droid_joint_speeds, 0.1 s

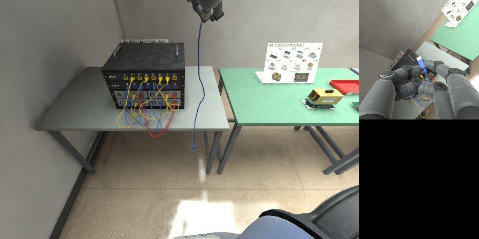R joints 160 30 -125 134 -78 -6 -19, 684 -238 1458, 78 -30 -56, -63 -47 -62, 0, tips 0 -5 169, 15 21 178, -15 -25 119. Torso joints 754. Base. Head -14 46. Camera 133 -31 1570, 67 -16 -73, -24 -97 -1

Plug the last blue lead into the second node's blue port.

[0.00, 0.03, -0.01, 0.00, 0.00, -0.01, -0.02, 1.00, 0.000, 0.000, 0.000, 0.000, 0.000, 0.000, 0.000, 0.000, 0.000, 0.000, 0.039, 0.225, 0.01, 0.00, 0.00]
